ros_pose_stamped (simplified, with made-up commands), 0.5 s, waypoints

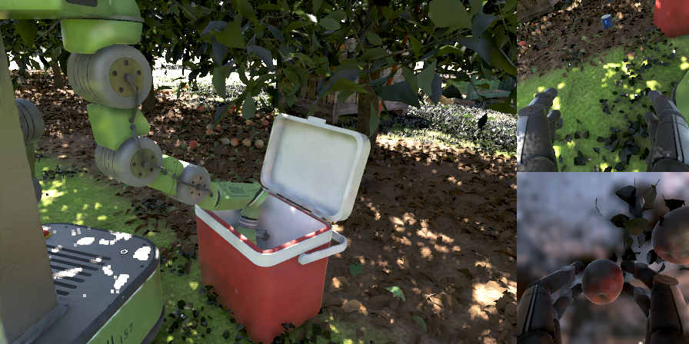R 410 -331 57, -32 13 -94, -72 -68 15, 52, tips 19 -34 146, 18 33 146, -18 36 146, -18 -38 146. L 271 318 215, 72 -39 -58, -63 -72 -30, 126, tips 18 74 147, 18 -74 147, -18 -74 147, -18 74 147. Camera -481 -642 741, 91 25 -34, 27 -96 2
right_pose: {position: {x: 0.4104, y: -0.3314, z: 0.0574}, orientation: {x: 0.900, y: -0.400, z: -0.174, w: 0.007}}
right_gripper: {position: 0.0519}
right_thumb: {thumb_x: 0.0188, thumb_y: -0.0344, thumb_z: 0.1464}
right_index: {index_x: 0.0184, index_y: 0.0335, index_z: 0.1461}
right_middle: {middle_x: -0.0184, middle_y: 0.0365, middle_z: 0.1462}
right_ring: {ring_x: -0.0184, ring_y: -0.0375, ring_z: 0.1462}
left_pose: {position: {x: 0.2709, y: 0.3184, z: 0.2152}, orientation: {x: 0.806, y: -0.373, z: 0.459, w: 0.028}}
left_gripper: {position: 0.1261}
left_thumb: {thumb_x: 0.0184, thumb_y: 0.0740, thumb_z: 0.1466}
left_index: {index_x: 0.0184, index_y: -0.0741, index_z: 0.1465}
left_middle: {middle_x: -0.0184, middle_y: -0.0741, middle_z: 0.1465}
left_ring: {ring_x: -0.0184, ring_y: 0.0741, ring_z: 0.1465}

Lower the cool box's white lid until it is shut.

right_pose: {position: {x: 0.4085, y: -0.3391, z: 0.1059}, orientation: {x: 0.900, y: -0.401, z: -0.173, w: 0.006}}
right_gripper: {position: 0.1172}
right_thumb: {thumb_x: 0.0188, thumb_y: -0.0692, thumb_z: 0.1466}
right_index: {index_x: 0.0184, index_y: 0.0689, index_z: 0.1465}
right_middle: {middle_x: -0.0184, middle_y: 0.0704, middle_z: 0.1466}
right_ring: {ring_x: -0.0184, ring_y: -0.0712, ring_z: 0.1466}
left_pose: {position: {x: 0.2715, y: 0.3188, z: 0.2149}, orientation: {x: 0.806, y: -0.373, z: 0.459, w: 0.028}}
